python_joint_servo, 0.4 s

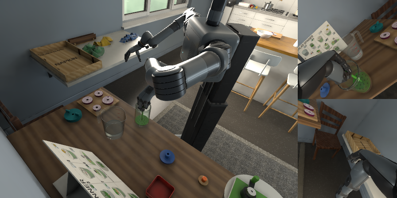R joints -46 83 4 121 38 -25 44, 403 -460 78, 0 0 -100, 100 0 0, 96, tips 17 -13 122, 29 106 123, 6 107 125, -18 107 121. L joints 77 60 -94 135 -132 99 -40, 356 154 128, 0 0 -100, -72 -70 0, 0, tips 17 -42 122, 24 -51 124, 6 -56 124, -14 -43 57. Torso joints 761. Base. Camera 436 794 747, -12 -75 -65, -99 8 10
right.servo_j([-0.804, 1.455, 0.076, 2.107, 0.664, -0.432, 0.762])
right.gripper.move(0.096)
right.move_thumb(0.017, -0.013, 0.122)
right.move_index(0.029, 0.106, 0.123)
right.move_middle(0.006, 0.107, 0.125)
right.move_ring(-0.018, 0.107, 0.121)
left.servo_j([1.342, 1.042, -1.647, 2.362, -2.296, 1.727, -0.692])
left.gripper.move(0.000)
left.move_thumb(0.017, -0.042, 0.122)
left.move_index(0.024, -0.051, 0.124)
left.move_middle(0.006, -0.056, 0.124)
left.move_ring(-0.014, -0.043, 0.057)
torso.move(0.761)
base.move(0.000, 0.000, 0.000)

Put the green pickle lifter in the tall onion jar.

right.servo_j([-0.800, 1.455, 0.072, 2.107, 0.663, -0.435, 0.764])
left.servo_j([1.319, 1.020, -1.669, 2.337, -2.331, 1.713, -0.681])
left.move_thumb(0.018, -0.050, 0.120)
left.move_index(0.024, -0.048, 0.122)
left.move_middle(0.006, -0.051, 0.122)
left.move_ring(-0.013, -0.042, 0.057)
